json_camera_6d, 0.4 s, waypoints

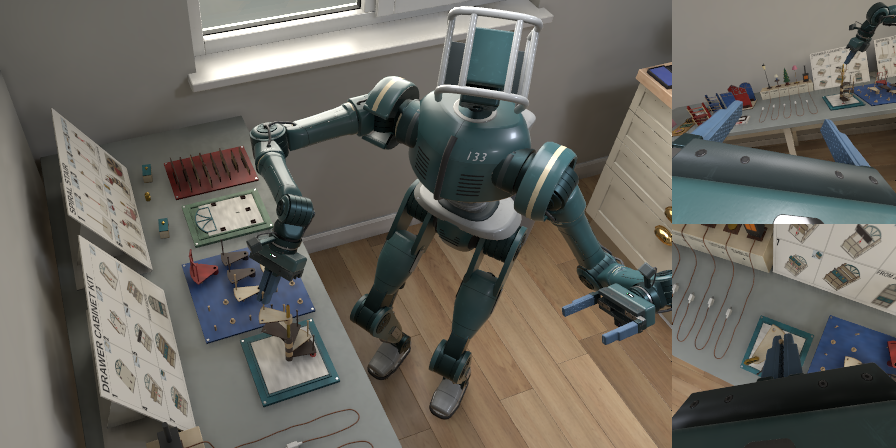R -154 157 1483, -34 89 32, -82 -44 37, 3. L 506 200 1385, -91 32 -25, -36 -34 87, 110. Base. Camera 1411, 4 -69 -73
{"right": {"position": [-0.154, 0.157, 1.483], "rotation": [-0.471, 0.135, -0.872, -0.816, -0.442, 0.372], "gripper": 0.003}, "left": {"position": [0.506, 0.200, 1.385], "rotation": [-0.193, -0.886, -0.421, -0.357, -0.336, 0.872], "gripper": 0.110}, "base": [0.000, 0.000, 0.000]}

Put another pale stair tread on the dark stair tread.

{"right": {"position": [-0.156, 0.192, 1.519], "rotation": [-0.467, 0.130, -0.875, -0.818, -0.440, 0.372], "gripper": 0.005}, "left": {"position": [0.506, 0.200, 1.385], "rotation": [-0.194, -0.886, -0.421, -0.357, -0.336, 0.872], "gripper": 0.110}, "base": [0.000, 0.000, -0.001]}
